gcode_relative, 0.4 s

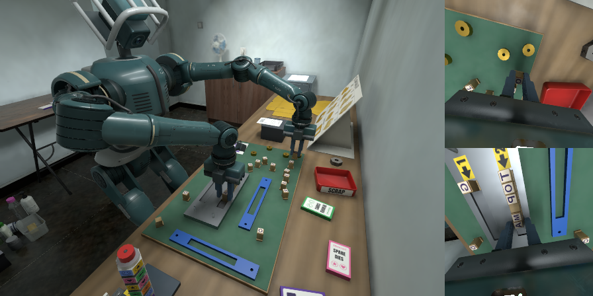R 472 -129 51, 0 0 -100, 100 1 0, 26. L 626 198 61, 0 0 -100, 100 1 0, 16. Base. Camera 697 -571 511, -40 77 -51, 89 45 -2

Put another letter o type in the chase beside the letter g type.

T1 G91 G1 X12.8 Y-7.4 Z20.1 A0.0 B0.0 C-7.4 S25.7
T2 G91 G1 X-46.8 Y-58.5 Z25.7 A0.0 B0.1 C-39.7 S0.0
